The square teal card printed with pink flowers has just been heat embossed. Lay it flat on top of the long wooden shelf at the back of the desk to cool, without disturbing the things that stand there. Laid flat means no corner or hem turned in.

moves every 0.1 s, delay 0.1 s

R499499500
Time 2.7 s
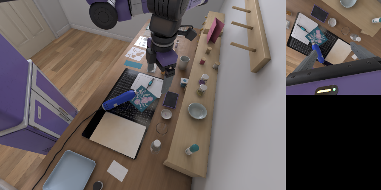C557 R514598331500600500539500408110e551550405

R499497500
R499491501e500492500
R500484501e500484501
R500478500e500479500
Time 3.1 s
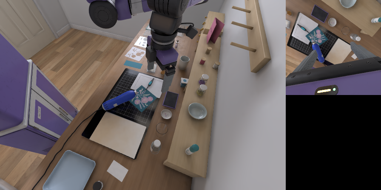C557 R514594332500600500539500408110e551546405

R499473500e499476499
R499473500e499477499
R499479500e500481500
R499481500e500482500
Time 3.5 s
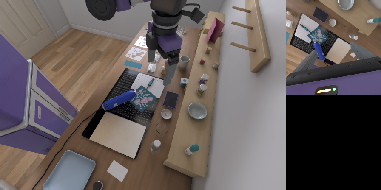C557 R514584331500600500539500408110e551536405

R499482501e500483500
R500482501e500483500
R500481500e500482500
R499481500e500482500
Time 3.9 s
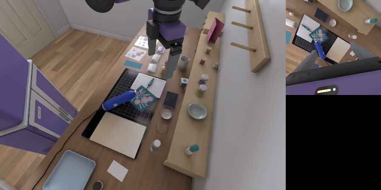C557 R514576332500600500539500408110e551528405

R499482500e500482500
R499483500e501483500
R499488501e501486500
R499495501
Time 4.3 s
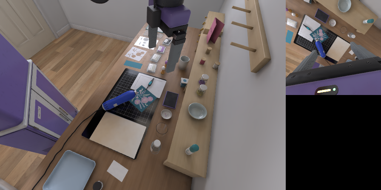C557 R514569332500600500539500408110e551521405

hold
R499498500
hold
hold
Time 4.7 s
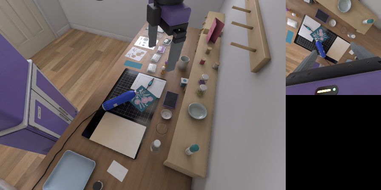C557 R514569331500600500539500408110e552521405

R497510504499506495460e498490506
R494524508499514491460e498489507
R489539512501524493460e503509504
R484551515503532498460e506531500
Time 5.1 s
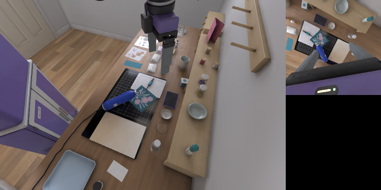C557 R513577334508600499525497403091e551518407

R482558517505534504460e506544501
R485560518506533508460e504549506
R490564519506530509473
R494566520504527508500
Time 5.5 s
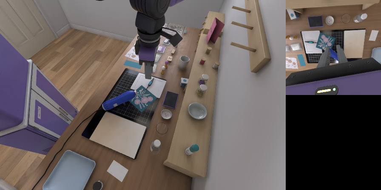C557 R506607342500600505470505405014e553541410

R496566520502523507500e496545523
R498566521501519505500e494538525
R499566522499515503500e491536527
R499565522497513501500e486541531
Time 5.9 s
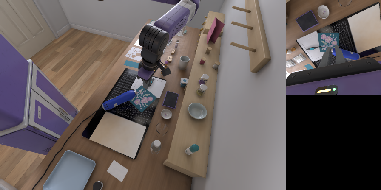C557 R505638352493599508442502418014e551560420

R497564522496512498500
R494561520495510496500
R495544514495507495500
R497524508496504496500
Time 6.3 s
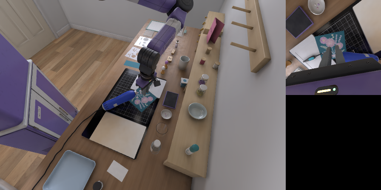C557 R503662359497600503431500427014e545573430

R498509503498502498500
hold
hold
hold
hold
